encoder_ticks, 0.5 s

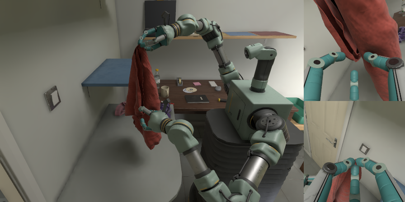R joints 154 16 -117 84 -86 36 -41, 575 50 1400, 81 52 -26, 50 -85 -17, 2, tips 0 -7 147, 8 7 148, -7 6 148. L joints 60 49 -34 116 -115 54 -100, 569 132 1105, 61 -77 -18, -79 -62 0, 44, tips 0 30 147, 25 -15 147, -26 -15 147. Torso joints 266. Base. Camera 497 806 1543, 5 -88 -48, -100 -5 -2
3799,2230,711,3000,1073,2456,1577,2,0,-7,147,8,7,148,-7,6,148,2730,2610,1656,3372,742,2667,907,44,0,30,147,25,-15,147,-26,-15,147,266,0,0,2048

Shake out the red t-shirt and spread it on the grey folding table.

3799,2230,711,3000,1073,2456,1577,34,0,19,129,-24,-14,120,24,-13,120,2746,2571,1631,3346,707,2667,915,44,0,30,147,26,-15,147,-26,-15,147,266,0,0,2048
